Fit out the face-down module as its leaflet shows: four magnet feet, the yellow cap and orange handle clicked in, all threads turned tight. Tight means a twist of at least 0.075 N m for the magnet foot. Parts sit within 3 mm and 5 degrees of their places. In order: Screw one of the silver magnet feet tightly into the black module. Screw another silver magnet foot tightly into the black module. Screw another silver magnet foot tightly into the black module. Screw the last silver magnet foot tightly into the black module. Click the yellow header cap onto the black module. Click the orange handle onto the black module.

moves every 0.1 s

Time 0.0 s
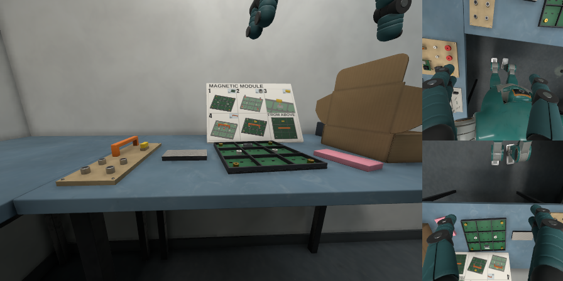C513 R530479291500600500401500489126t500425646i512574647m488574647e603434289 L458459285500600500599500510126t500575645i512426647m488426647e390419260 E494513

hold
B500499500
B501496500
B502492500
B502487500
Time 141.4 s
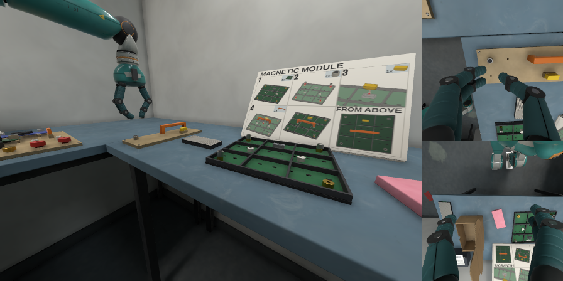C516 R558466247500600499416500554126t500425646i512574647m488574647e618427206 L437512369500600500566500575021t500519646i512481646m488481646e392448309 E533516

L495520502
L498514500
L500508500
L500504500
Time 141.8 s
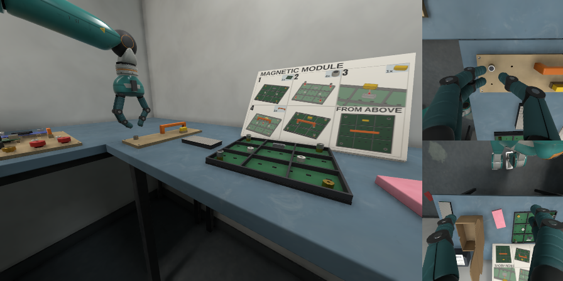C516 R558466247500600499416500554126t500425646i512574647m488574647e617426206 L435519370500600500565500576021t500519646i512481646m488481646e392448310 E533516

hold
hold
hold
L501506500
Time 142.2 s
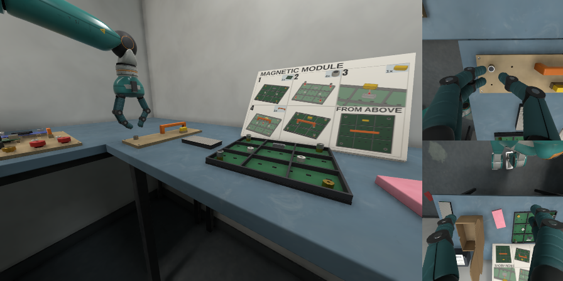C516 R558466247500600499416500554126t500425646i512574647m488574647e617426206 L435520370500600500565500576021t500519646i512481646m488481646e392448310 E533516

L501513500
L501517500
L500517500
L500514500
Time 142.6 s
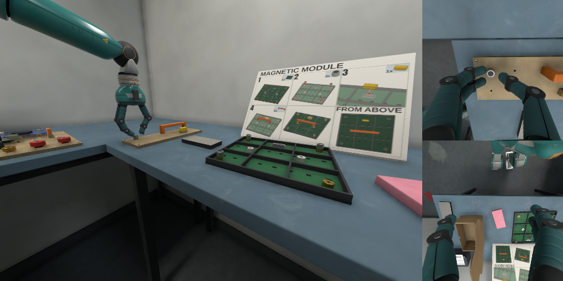C516 R558466247500600499416500554126t500425646i512574647m488574647e617426206 L436527370500600500565500576021t500519646i512481646m488481646e393449311 E533516

L500511500
L500508500
L500505500
L500502500
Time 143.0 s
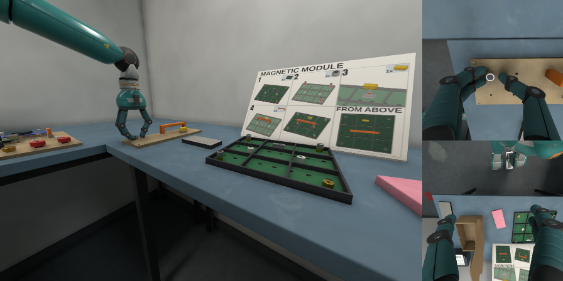C516 R558466247500600499416500554126t500425646i512574647m488574647e617426206 L436530370500600500565500576021t500519645i512481646m488481646e394450311 E533516

Lt500501500
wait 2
Lt500496500i500504500m500504500
hold
L500500500t500495500i500504500m500504500
Lt500495500i500504500m500504500
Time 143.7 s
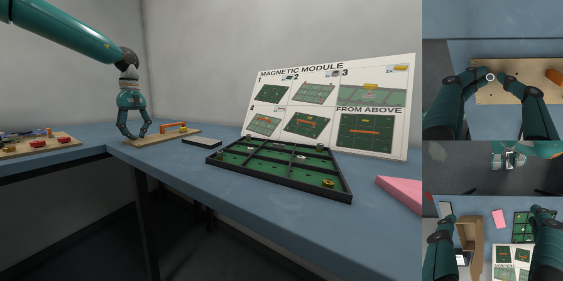C516 R558466247500600499416500554126t500425646i512574647m488574647e617426206 L436530370500600500565500576014t500516645i512485646m488485646e394450311 E533516

Lt500496500i500504500m500504500
Lt500499500i500500501m500500501
Lt500496498i500503499m500503499
Lt500491496i500507497m500507497
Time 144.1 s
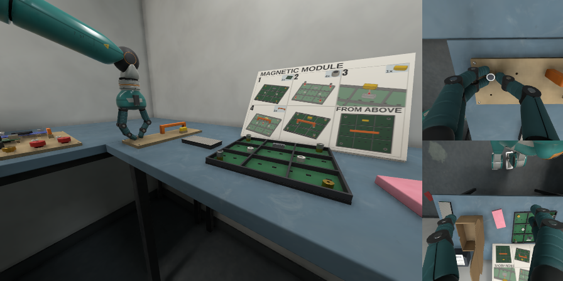C516 R558466247500600499416500554126t500425646i512574647m488574647e617426206 L436529370500600500565500576009t500513645i512487647m488487647e394450311 E533516

Lt500488495i500510496m500509496
hold
Lm500508497
L500499500m500509497
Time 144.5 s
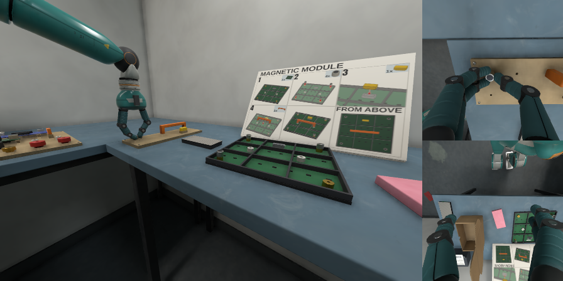C516 R558466247500600499416500554126t500425646i512574647m488574647e617426206 L436530370500600500565500576004t500510644i512489646m488488646e394450312 E533516

L500498500
L500497500
L500495500
L500490500
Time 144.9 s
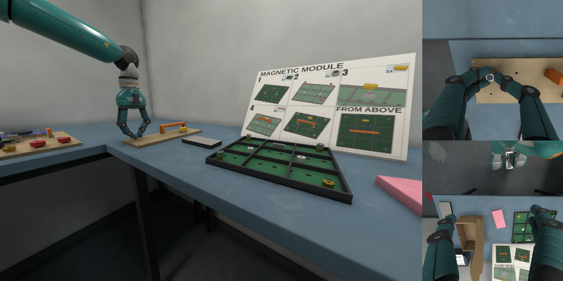C516 R558466247500600499416500554126t500425646i512574647m488574647e617426206 L436528370500600500565500576004t500510644i512489646m488489646e393450311 E533516

L500485500
L500480500
L501483500
L500491500
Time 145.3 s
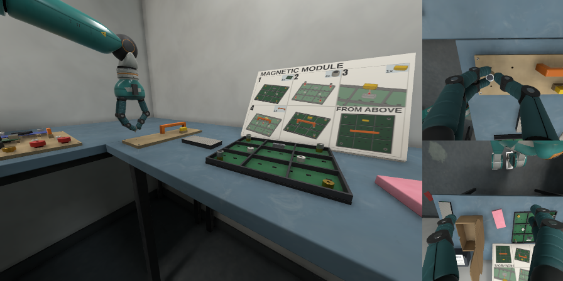C516 R558466247500600499416500554126t500425646i512574647m488574647e617426206 L436521370500600500565500576004t500510644i512489646m488489646e393449310 E533516

hold
hold
hold
L503489498500498500500
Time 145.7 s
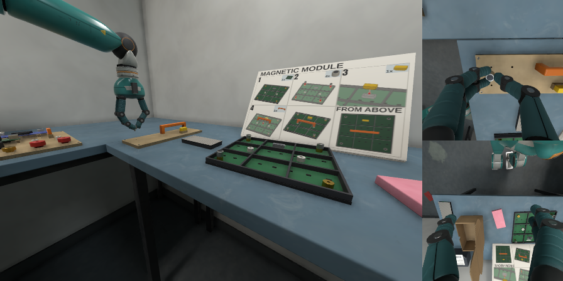C516 R558466247500600499416500554126t500425646i512574647m488574647e617426206 L436520370500600500565500576004t500510644i512489646m488489646e393448310 E533516

L508478495500496500500
L520478488500492500500
L533486480500488500500
L544493473500485500500
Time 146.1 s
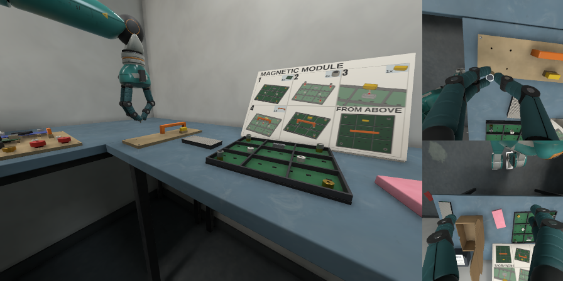C516 R558466247500600499416501554126t500425646i512574647m488574647e617426206 L446512363500600500553500585004t500510644i512489646m488489646e393448310 E533516

L551496468500483499500
L555497466500482499500
L554498466499482500500
L553499467499482500500e527502523
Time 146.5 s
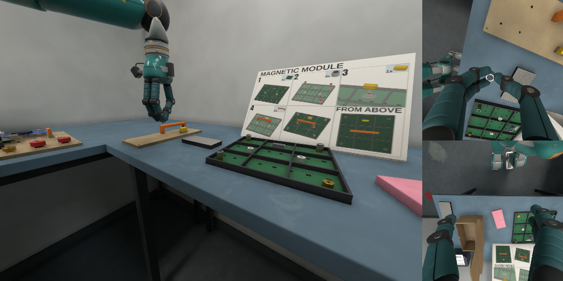C516 R558466247500600499416501554126t500425646i512574647m488574647e617426206 L469511348499600500529500596004t500510644i512489646m488489646e399449317 E533516

L554499467499481499500e532501524
L554498466500481499500e536501524
L554499465500482499500
L553499466499482500500
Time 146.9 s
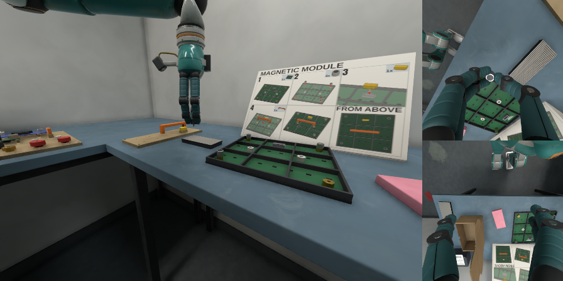C516 R558465247500600499416501554126t500425646i512574647m488574647e617426206 L493510333500600501502499600004t500510644i512489646m488489646e415449327 E533516

L553498467499482500500
L553499467499481499500e555498516
L554499466500481499500
L554499466500482499500
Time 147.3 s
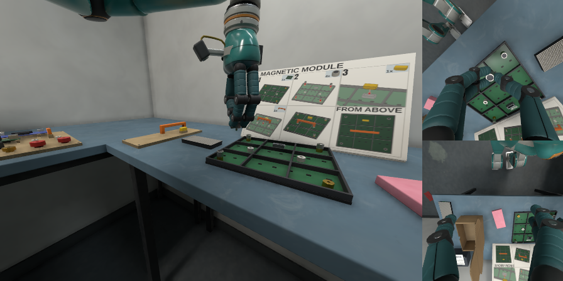C516 R558465247500600499416501554126t500425646i512574647m488574647e617426206 L516510318499600500475499597004t500510644i512489646m488489646e440449335 E533516

L553499467500482499500
L552499467500482499500
L550501468500483499500e557497492
L544506472499485499500t500492497e551498489
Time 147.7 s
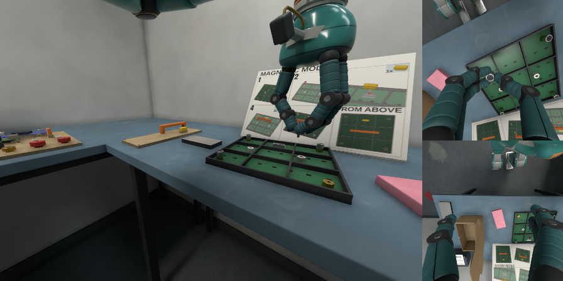C516 R558465247500600499416501554126t500425646i512574647m488574647e617426206 L538510304500600501451499587004t500510644i512489646m488489646e466449334 E533516

L534510478499488500500
L522517486500492499500
L512523493
L504521498i500506498
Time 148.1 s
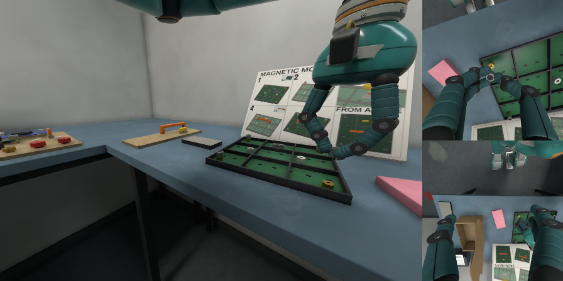C516 R558466247500600499416501554126t500425646i512574647m488574647e617427206 L547518298500600500443500582004t500510645i512489646m488489646e479452331 E533516

L501515499500500500500m500508497
L500508500t500492497
L500504500m500507497
Lt500493497
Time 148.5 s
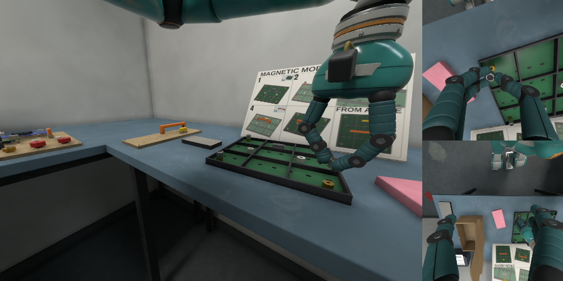C516 R558466247500600499416500554126t500425646i512574647m488574647e617427206 L547522298500600500443500582004t500510645i512489646m488489646e480454331 E533516

L500501500i500505498
hold
Lt500494497
hold
L500503501m500506497
L499506501t500493497m500507497
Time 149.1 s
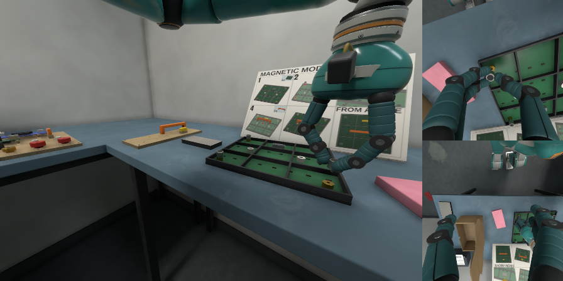C516 R558466247500600499416500554126t500425646i512574647m488574647e617427206 L547522298500600500443500582005t500511645i512489646m488489646e480455331 E533516

L499509501t500492497i500506498
L500509500t500491497m500508497
L500507500t500491496i500507497
L500506500
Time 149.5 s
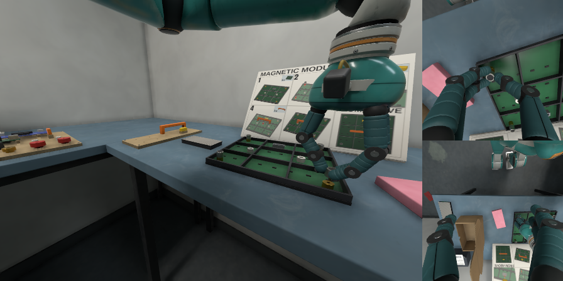C516 R558466247500600499416500554126t500425646i512574647m488574647e617427206 L547526299500600500443500582004t500510645i512489646m488489646e480457331 E533516

L500505500t500492497
L500503500
Li500506498
L500501500
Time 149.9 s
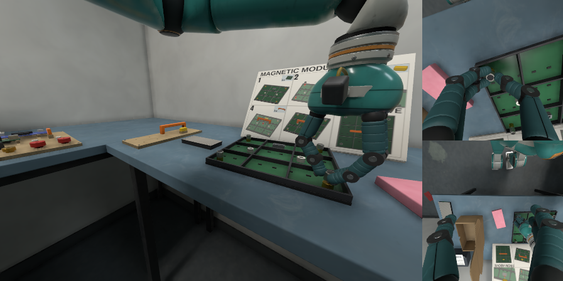C516 R558466247500600499416500554126t500425646i512574647m488574647e617427206 L547527299500600500443500582004t500511645i512490646m488489646e480457331 E533516

Lt500492497i500505498m500507497
Lt500493497
hold
Lt500494497
Li500504499m500506498
L500501500
hold
L500501500500502500500t500493497i500505498
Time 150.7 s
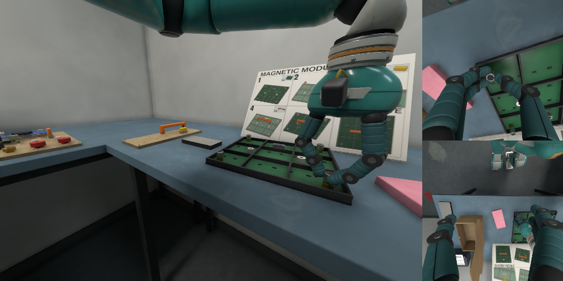C516 R558466247500600499416500554126t500425646i512574647m488574647e617427206 L547528299500600500443500582005t500511645i512489646m488489646e480458331 E533516

L500502500500505500500
L500501501500517500500
L501501501500531500500
L501501501500544500500
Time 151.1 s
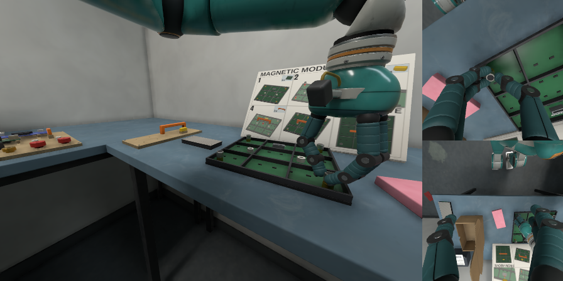C516 R558466247500600499416500554126t500425646i512574647m488574647e617427206 L547528299500600500465500594004t500511645i512490646m488489646e480458331 E533516

L502501501500554500500
L502501501501558500500e503501499
L502501500501559500500
L502501500500559500500t500493497m500507497
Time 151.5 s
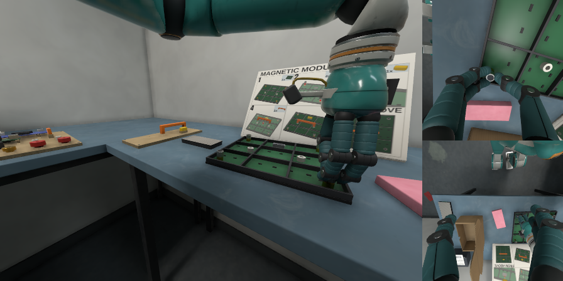C516 R558466247500600499416500554126t500425646i512574647m488574647e618427206 L548527299500600500546500589004t500511645i512489646m488489646e481459331 E533516

L502501499500558500500
L501501499501559500500
L501501499501559500500
L500501499500559500500e500500500
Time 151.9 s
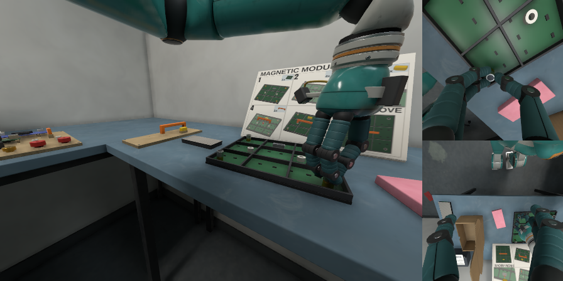C516 R558465247500600499416500554126t500425646i512574647m488574647e617426206 L548527298500600500598500520004t500511645i512489646m488489646e481461331 E533516

L500501499500558500500
L500501499501558500500
L500501499500558500500t500492497i500506498
L499501499500559500500
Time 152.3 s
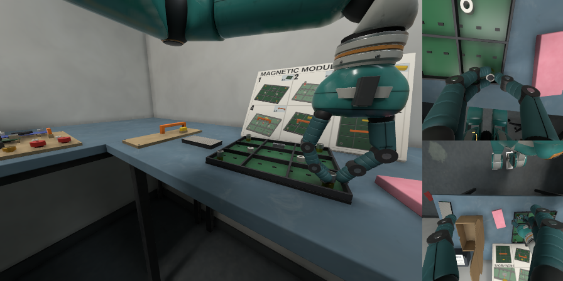C516 R558465247500600499416500554126t500425646i512574647m488574647e617426206 L548528298500600500579500438004t500511645i512490646m488489646e481462331 E533516

L499501499500559500500
L499501500500559500500e500501500
L499501500500558500500
L499501500500559500500
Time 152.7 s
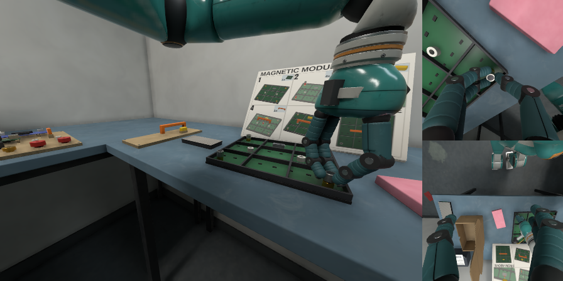C516 R558465247500600499416500554126t500425646i512574647m488574647e617426206 L547528297500600500502500400004t500511645i512490646m488490646e481463332 E533516

L499501500500558500500
L499501501500558500500
L499501501500559500500e497498501
L499501501500558500500
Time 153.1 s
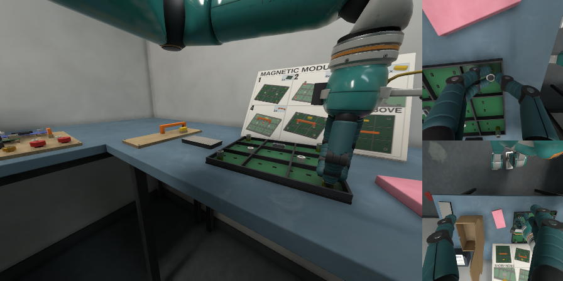C516 R558465247500600499416500554126t500425646i512574647m488574647e617426206 L547528298500600500425500434004t500511645i512490646m488490646e480463332 E533516

L499501501500558500500
L500501502500559500500i500504498m500506498
L500501502500555500500
L500501501500534500500
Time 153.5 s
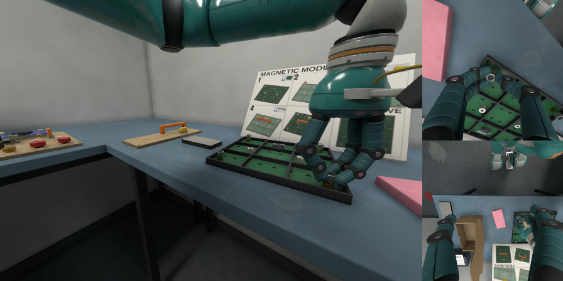C516 R558466247500600499416501554126t500425646i512574647m488574647e617427206 L546528298500600500401500513004t500511645i512490646m488490646e479465332 E533516

hold
hold
hold
L500500500t500496498i500503499m500503499
L500499500500498500500t500501500i500501500m500501500
